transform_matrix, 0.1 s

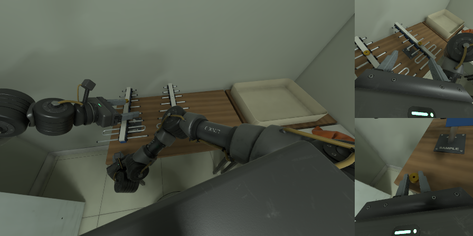R 455 181 39, 84 28 -47, 31 -95 0, 25. L 488 35 321, 37 -76 -53, -90 -44 0, 80. Base. Head -21 53. Camera 120 -25 684, 57 -21 -80, -35 -94 0
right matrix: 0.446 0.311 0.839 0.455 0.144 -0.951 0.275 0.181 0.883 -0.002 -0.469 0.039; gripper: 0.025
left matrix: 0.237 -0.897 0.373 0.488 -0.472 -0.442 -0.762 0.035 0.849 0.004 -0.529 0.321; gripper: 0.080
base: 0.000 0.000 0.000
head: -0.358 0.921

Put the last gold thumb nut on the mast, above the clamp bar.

right matrix: 0.444 0.309 0.841 0.430 0.144 -0.951 0.273 0.157 0.884 -0.001 -0.467 0.079; gripper: 0.000
left matrix: 0.237 -0.896 0.376 0.487 -0.473 -0.444 -0.761 0.035 0.848 0.003 -0.529 0.321
